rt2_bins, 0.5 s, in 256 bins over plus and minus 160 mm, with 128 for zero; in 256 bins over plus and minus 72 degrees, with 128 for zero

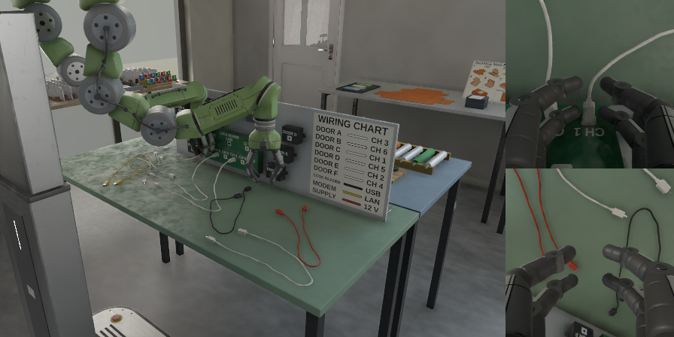R 379 -461 176, 0 0 -100, -60 80 0, 28, tips 18 -22 147, 18 22 146, -18 22 147, -18 -22 147. L 585 37 83, 8 0 -100, 2 100 0, 18, tips 19 18 146, 18 -15 146, -18 -18 146, -18 18 146. Base. Camera -519 -1181 665, 71 60 -37, 65 -76 0

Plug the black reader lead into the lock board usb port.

0 180 206 109 128 128 97 199 128 128 128 128 128 128 128 128 128 128 128 128 104 129 153 128 131 128 207 128 125 128 128 128 128 128 129 128 128 127 128 128 128 128
